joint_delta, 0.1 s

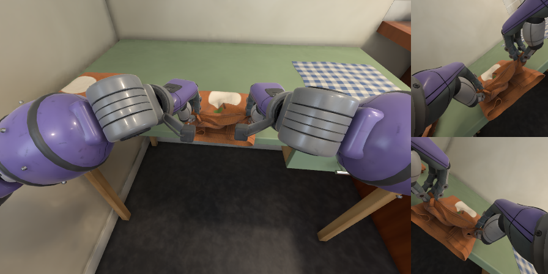R joints 108 43 -76 130 22 -84 75, 557 -69 861, 39 5 -92, 91 11 39, 1, tips 16 43 122, 21 59 126, 4 59 125, -12 53 122. L joints 89 42 -54 131 23 -80 56, 552 75 861, 37 -10 -92, -90 22 -39, 0, tips 17 -43 122, 22 -59 125, 4 -58 125, -13 -53 122. Torso joints 263. Base. Head 6 46. Camera 208 8 1146, 69 7 -72, 10 -100 0

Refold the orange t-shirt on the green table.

R473506482515437507519499t502515493i500487495m501493497r500500500 L465511488516440527516499t501484493i499514495m500506497r500500500 T501 E499500
